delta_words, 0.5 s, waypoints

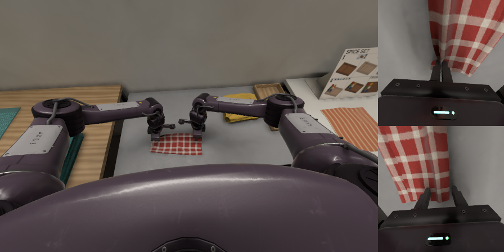R 45 717 315, 0 100 -3, 3 3 100, 50. L -202 725 304, -21 98 -1, 4 0 -100, 4. Base. Head -6 62. Camera 1494, 0 88 47, 100 0 0

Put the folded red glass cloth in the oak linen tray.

R left 1 down 12 near 1 tipaway 0 L right 0 close 4 B500500500
